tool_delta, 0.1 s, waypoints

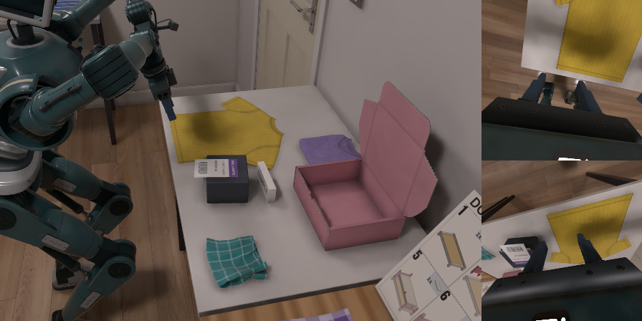R -176 670 1088, 25 97 5, -22 0 98, 59. L -226 668 1292, 25 97 6, 23 0 -97, 60. Base. Camera 830, 2 61 79, 100 -3 0

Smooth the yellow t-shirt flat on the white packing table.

R498500510500500501500 L502503510500500502497 B500500500
